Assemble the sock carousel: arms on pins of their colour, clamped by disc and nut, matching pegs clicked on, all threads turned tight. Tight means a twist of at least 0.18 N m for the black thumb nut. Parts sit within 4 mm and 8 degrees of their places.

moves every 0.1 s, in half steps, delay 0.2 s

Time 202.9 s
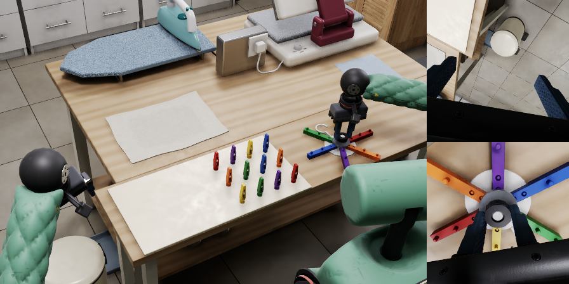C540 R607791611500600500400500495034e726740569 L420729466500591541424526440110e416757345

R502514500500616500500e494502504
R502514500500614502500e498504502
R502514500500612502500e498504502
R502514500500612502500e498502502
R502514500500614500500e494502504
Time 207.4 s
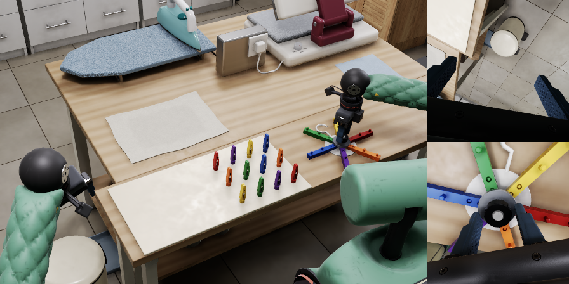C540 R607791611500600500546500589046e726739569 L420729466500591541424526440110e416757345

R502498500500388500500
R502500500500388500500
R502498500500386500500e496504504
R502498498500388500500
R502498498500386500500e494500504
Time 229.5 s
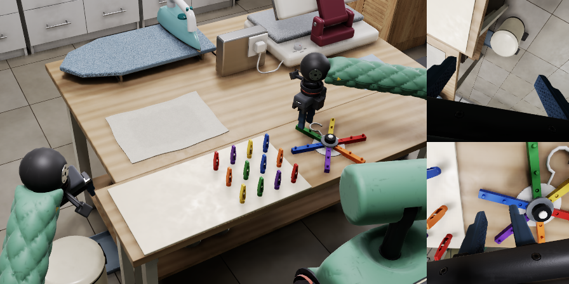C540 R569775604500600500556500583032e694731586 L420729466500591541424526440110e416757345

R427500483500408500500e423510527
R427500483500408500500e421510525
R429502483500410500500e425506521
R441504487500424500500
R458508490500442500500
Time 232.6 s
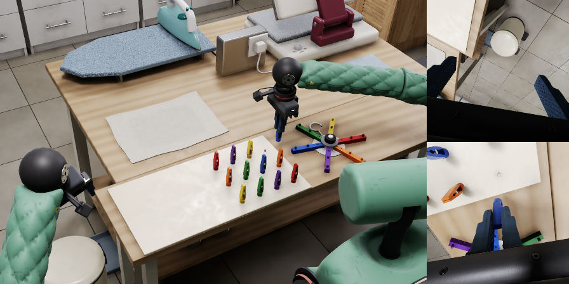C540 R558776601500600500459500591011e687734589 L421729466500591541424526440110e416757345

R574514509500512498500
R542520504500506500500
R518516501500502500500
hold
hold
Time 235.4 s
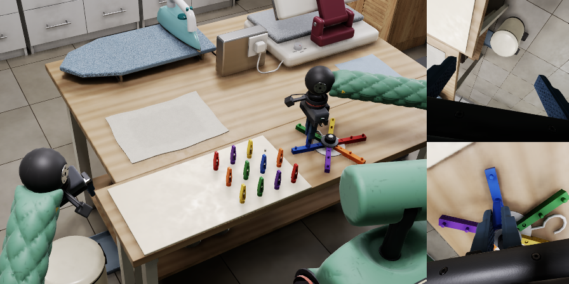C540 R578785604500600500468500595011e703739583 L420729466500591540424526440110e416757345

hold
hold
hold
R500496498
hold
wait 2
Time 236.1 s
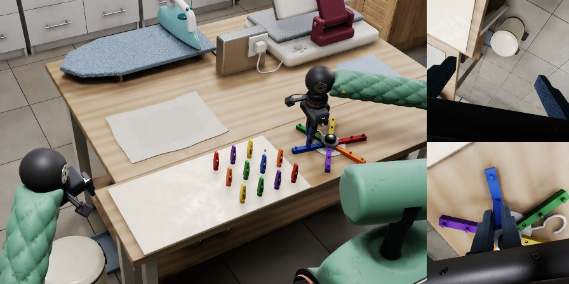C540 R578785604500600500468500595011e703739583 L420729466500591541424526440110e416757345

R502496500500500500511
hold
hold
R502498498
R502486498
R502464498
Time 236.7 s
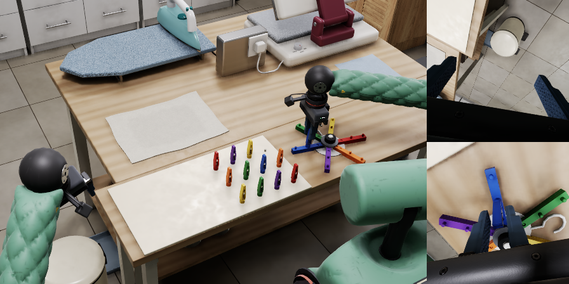C540 R578785604500600500468500595022e702739583 L420729466500591541424526440110e416757345

R502434498500500500510
R502408498e486462503
R481408483500496500500e470458509
R448434458500492500500e445466520
R421468437500488500500e421478529
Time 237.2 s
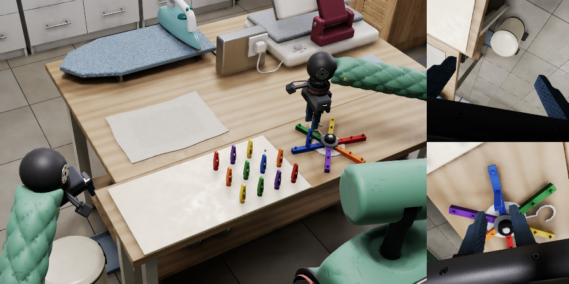C540 R578770604500600500468500595032e701734583 L420729466500591541424526440110e416757345

R411488430500488500500e413486532
R409498428500488500500e409486530
R409508426500488500500
R413520428500488502500
R417536432498488502500
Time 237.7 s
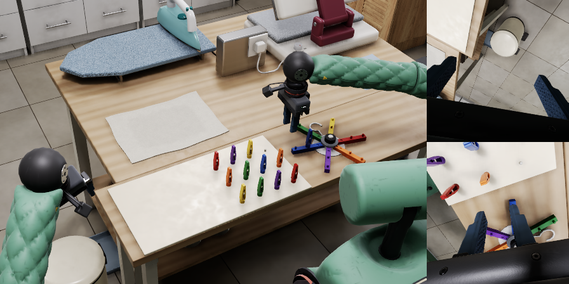C540 R554765585501600500458500591032e679726590 L420729466500591541424526440110e416757345

R436546449498490502500
R463550470500492500500
R487538487
R500518496500498502500
hold
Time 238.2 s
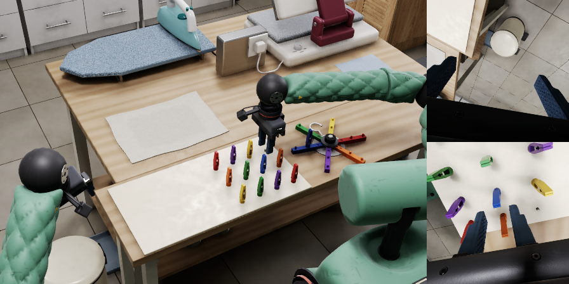C540 R540775574501600500451500587032e664730594 L420729466500591541424526440110e416757345

hold
R502496498
R502502498
R504514498e496506502
R504528500e494510502
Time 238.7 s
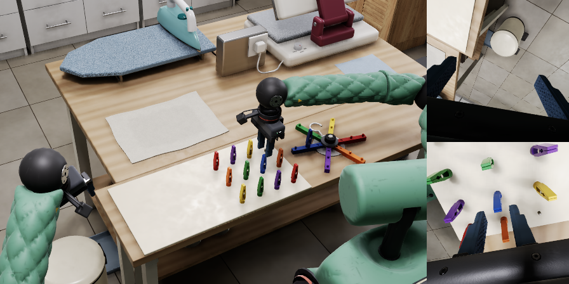C540 R539777573500600500450500587032e664732594 L420729466500591541424526440110e416757345

R504536500
R502538500500500500488
R502530500
R502520498
hold
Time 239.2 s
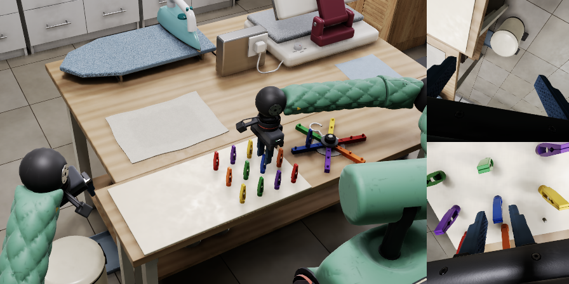C540 R539785574500600500450500587021e664734595 L420729466500591541424526440110e416757345

hold
R502496500500500500480
hold
hold
hold
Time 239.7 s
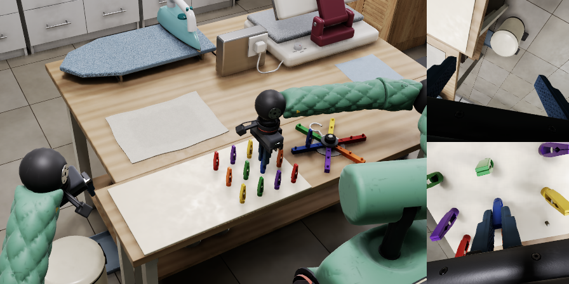C540 R539787573500600500450500587011e664736595 L420729466500591541424526440110e416757345

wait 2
R502470498500502500500
R504440500
R514406509500506500500
R529392523500510500500e518450489
R554402546500512500500
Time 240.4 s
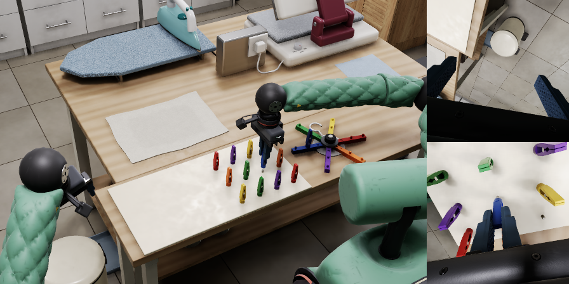C540 R540779574500600500451500587011e664733595 L420729466500591541424526440110e416757345

R577430567500512500500
R592468582500512500500
R594502584500512500500e579518481
R583544576500512500500e571534483
R567574559500512500500e559540485
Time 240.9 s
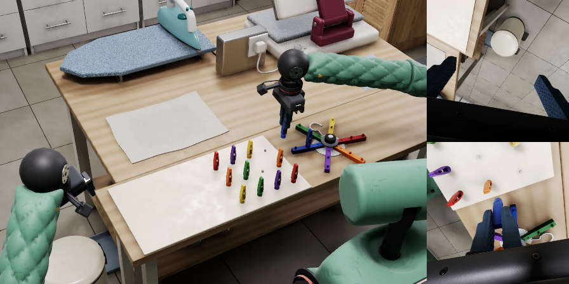C540 R556762589500600500461500592011e679726590 L421729466499591541424526440110e416757345

R537578532502508500500
R517564511
R504534500502502500500
hold
R502498500
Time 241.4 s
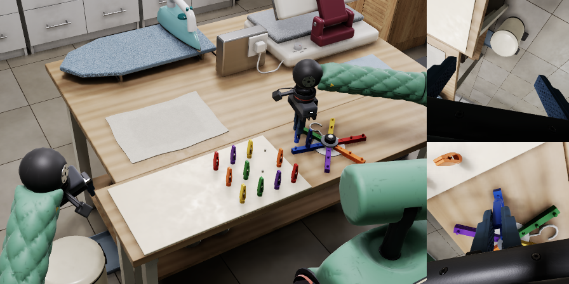C540 R568779600500600500467500595011e693735587 L420729466500591541424526440110e416757345

hold
hold
hold
R502506498
R502514500
R504516500
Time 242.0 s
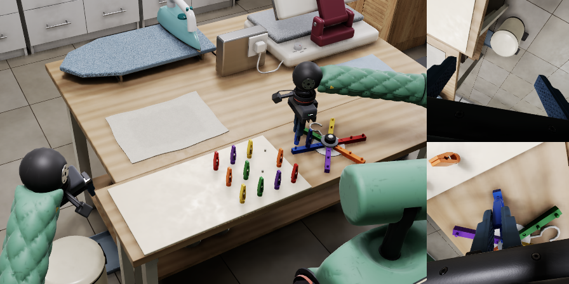C540 R568780600500600500468500595011e693736587 L420729466500591541424526440110e416757345

R504514500
R502514498
R502514498
R502522498
R502528498498500500500
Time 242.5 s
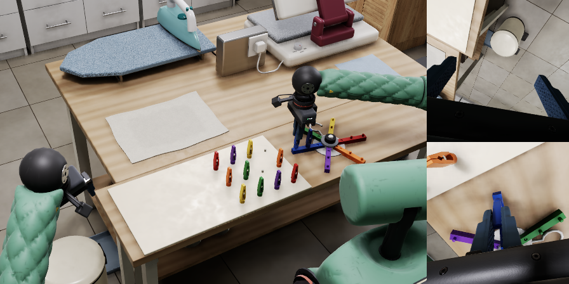C540 R568784600500600500468500595011e693737587 L420729466500591541424526440110e416757345

R502526498
R502518498
R502508498
R502498498
R502496498
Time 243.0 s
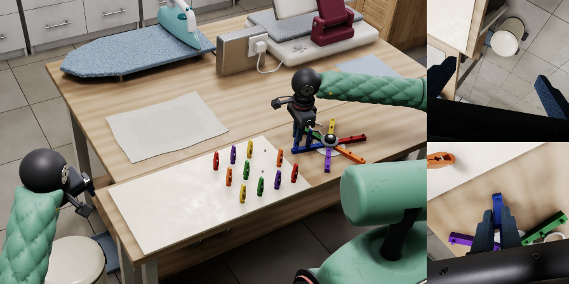C540 R568785601500600500468500595011e693738587 L420729466500591541424526440110e416757345

hold
hold
hold
hold
R502496500500500500511
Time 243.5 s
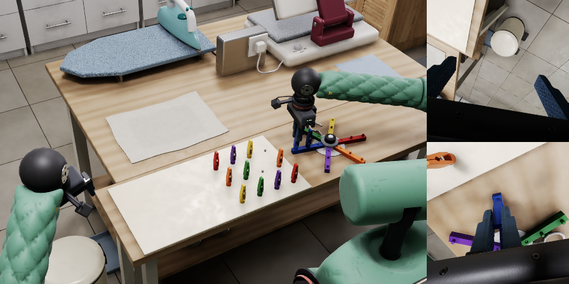C540 R568785600500600500468500595011e693738587 L420729466500591541424526440110e416757345

hold
hold
hold
R502494498
R502476498
R502454500
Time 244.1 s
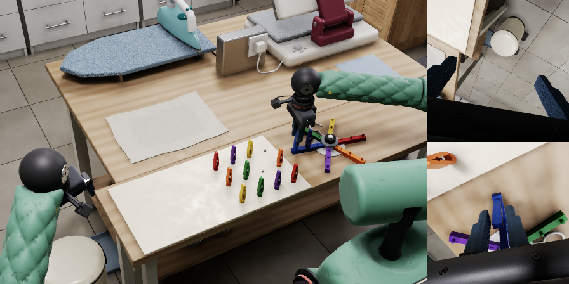C540 R568785600500600500468500595022e693738587 L420729466500591541424526440110e416757345

R502426500e490466500
R500406494500500500510e484456501
R483404475500494500500e472456505
R466424451500488500500
R447460430500484500500
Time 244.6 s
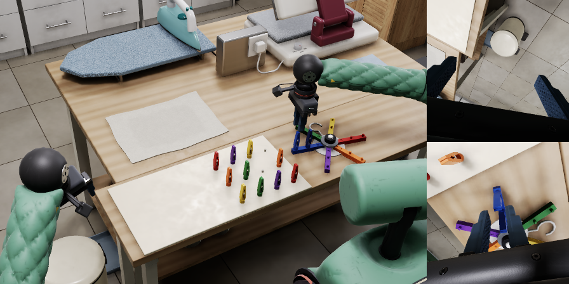C540 R567769600500600500468500595031e691730587 L420729466500591541424526440110e416757345

R443500424500484500500
R453546436500484500500
R470570455500486500500
R487568477500490502500e480528509
R496548490500494502500
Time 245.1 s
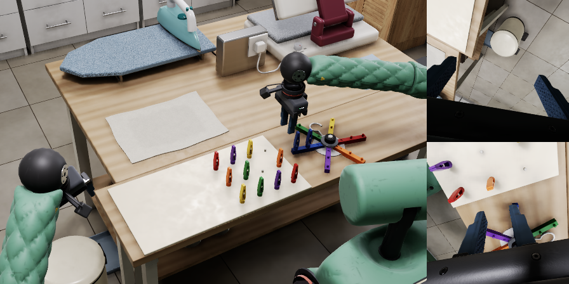C540 R555768583501600500455500589032e679730591 L420729466500591541424526440110e416757345

R500524496
R502508498500498500500
hold
hold
hold
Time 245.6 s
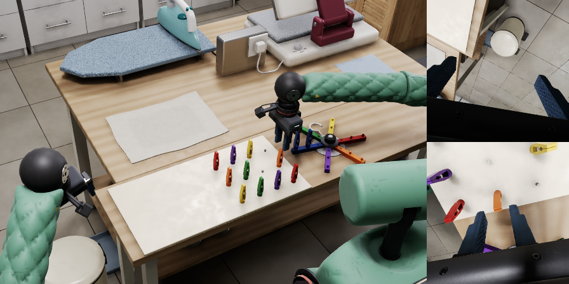C540 R553777581500600500451500587032e678732591 L420729466500591541424526440110e416757345

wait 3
R502508498
R502522498
R502534500
R502540500500498500488
R502536498
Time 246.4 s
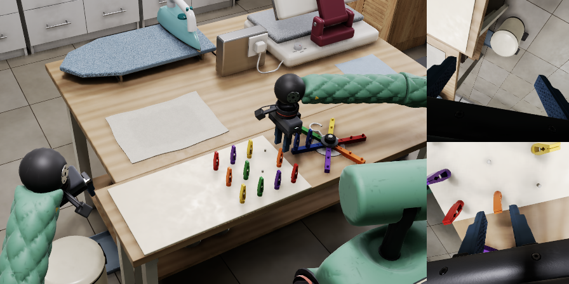C540 R553780581500600500451500587032e679735592 L420729466500591541424526440110e416757345

R504526498
R504512500
R502502500
hold
R502498498500500502480
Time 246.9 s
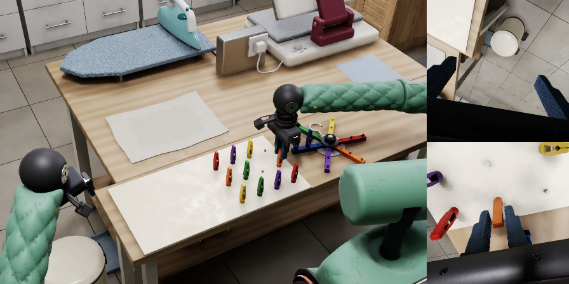C540 R553787581501600500450500587020e679738592 L420729466500591541424526440110e416757345

hold
hold
R502496500
hold
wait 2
R502478500500502500500
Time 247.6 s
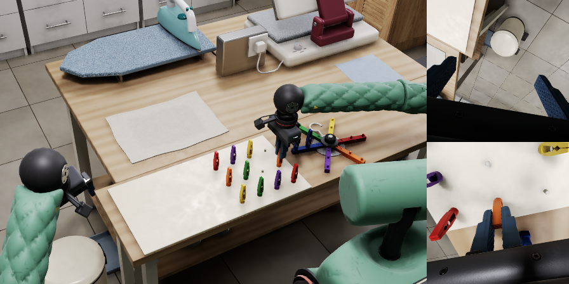C540 R553787581500600500450500587011e679738592 L420729466500591541424526440110e416757345

R508456502500506500500
R538446508500526500500e528472489
R575452515500548500500
R601466524500562500500
R615480527498566500500
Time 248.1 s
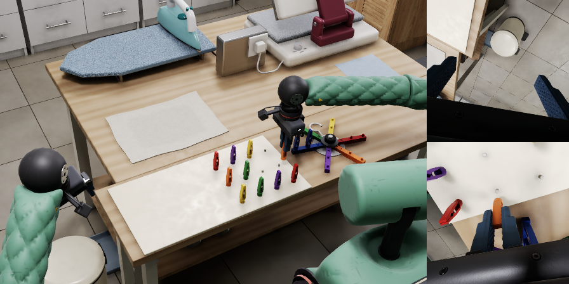C540 R558779583500600500462500592011e682734591 L420729466500591541424526440110e416757345

R615492527498566498500e600502456
R613496527500564498500
R613496527500566498500
R613500527500566498500
R611502527500564498500
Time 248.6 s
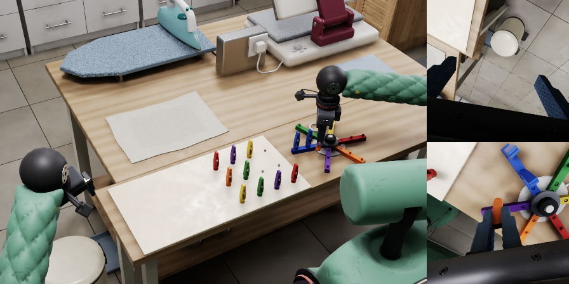C540 R587776590500600500520500598011e709734580 L420729466500591541424526440110e416757345

R603506524500558500500e574510445
R577514517500542500500
R546520510500526500500
R518516503500512498500
hold
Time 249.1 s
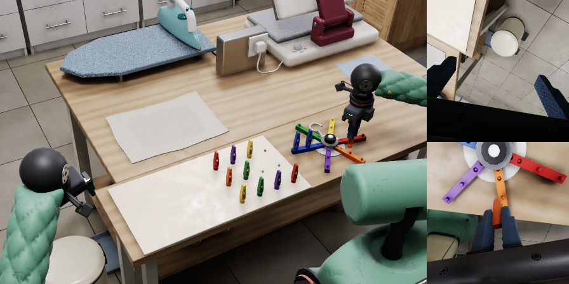C540 R612779597500600499565501576011e732738564 L421729465499591541424526440110e416757344

hold
hold
hold
hold
R502506500
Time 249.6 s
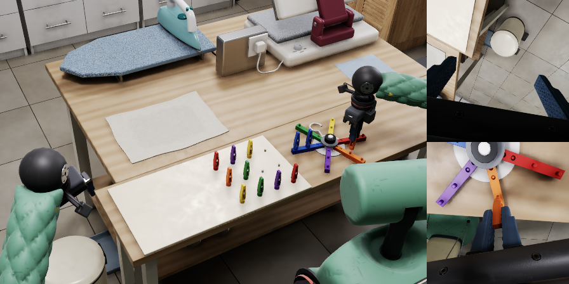C540 R612780597501600499567500574011e733738564 L420729466500591541424526440110e416757345

R502514500
R504516500
R504514500
R502512500
R502514500
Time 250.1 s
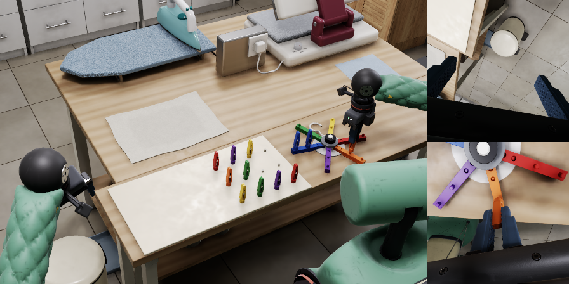C540 R612783597501600499567500574011e733739564 L420729466500591541424526440110e416757345

R502522500
R502528500500500502500
R502526500
R502518500
R502508500
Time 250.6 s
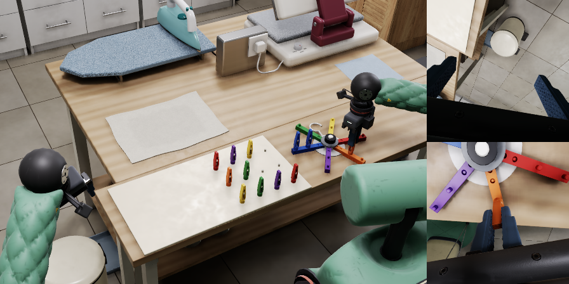C540 R612786597501600499567500575011e733740563 L420729465500591541424526440110e416757345

R502498500
R502496500
R502496498
hold
hold
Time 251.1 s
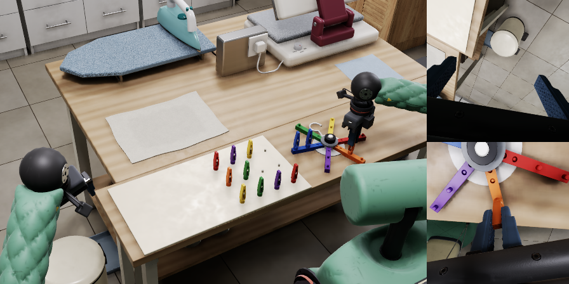C540 R612785597501600499567501575011e733741564 L420729466500591540424526440110e416757345

hold
hold
R502496500500500500511
hold
hold
hold
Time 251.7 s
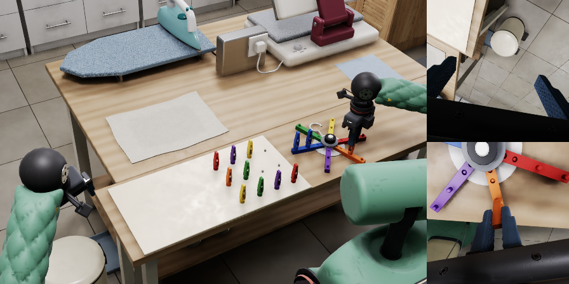C540 R612785597501600499567500574022e733740564 L420729466500591541424526440110e416757345

R502488498
R502468498
R502438500500498500510
R502410500500494500500e488466507
R483410487500480500500
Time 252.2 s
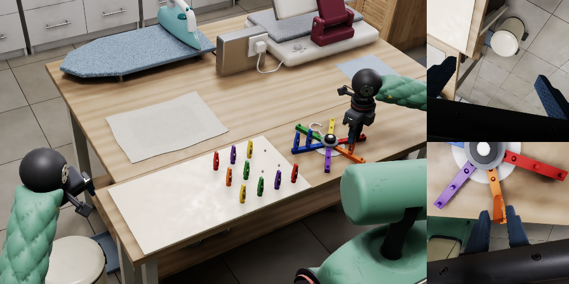C540 R612779597501600499566500575022e732739564 L420729466500591541424526440110e416757345

R450430464500460500500
R422462447500444500500
R409486440500440500500
R403496436500438502500e420482553
R403500434500438502500
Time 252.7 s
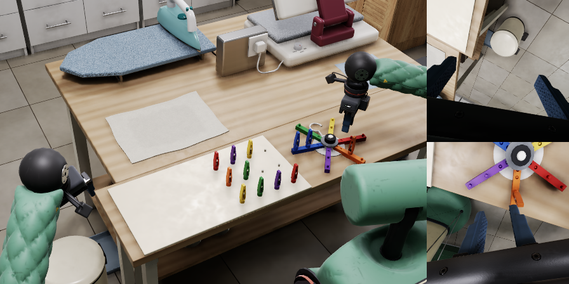C540 R600764589501600499540500592032e724732569 L420729466500591541424526440110e416757345

R403502432500438502500
R405510434500438502500
R409520440500438502500e402498546
R415538442500440502500
R438546455500450500500
